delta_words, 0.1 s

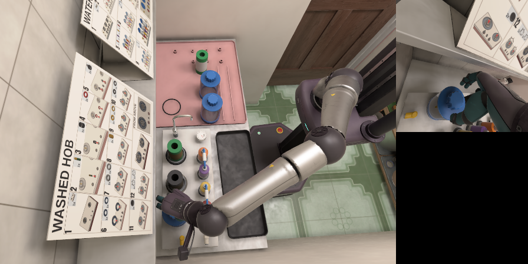R -52 849 67, 0 100 0, -89 0 46, 73, tips 15 2 124, 23 90 125, 6 91 125, -10 40 66, -22 39 59. Base. Camera 1881, 3 92 38, 100 -3 0

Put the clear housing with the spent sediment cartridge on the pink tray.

R down 5 close 6t500505500i500495500m500495500r500501499l500500500
